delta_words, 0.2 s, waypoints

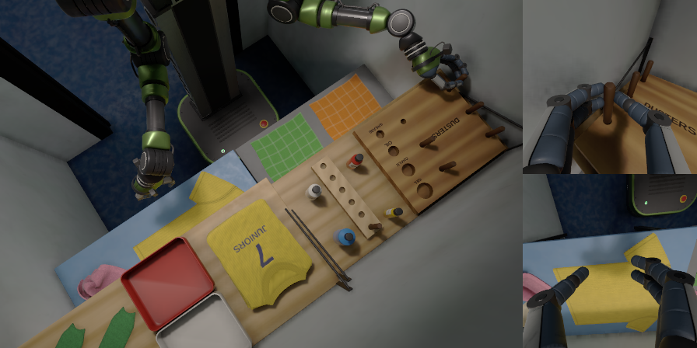R -351 1174 175, 0 100 0, 82 0 57, 60, tips 0 -39 145, 12 38 146, -12 38 146. L 572 957 466, 91 28 -30, -31 0 -95, 10, tips 0 13 145, 12 -15 146, -12 -14 147. Base. Camera 1376, 0 98 19, 100 0 0

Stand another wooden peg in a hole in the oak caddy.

R right 0 open 1t500500500i500500500m500500500 L down 8 close 10t500489495i500511496m500511496
